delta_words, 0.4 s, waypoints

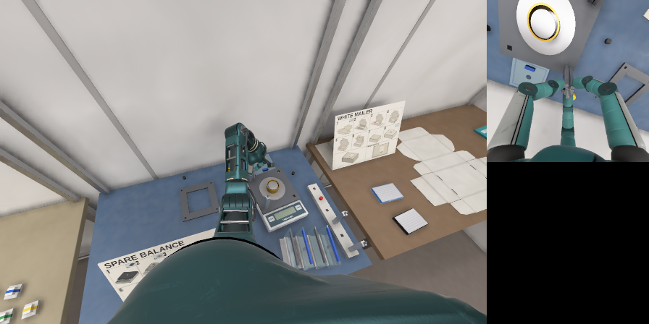R 43 705 477, -1 100 -2, -98 -1 -22, 16, tips 0 -14 151, 15 9 152, -14 8 151. Base. Camera 875, 0 81 59, 100 0 0

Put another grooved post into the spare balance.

R down 1 open 6t500497500i502502500m497502500 B500500500
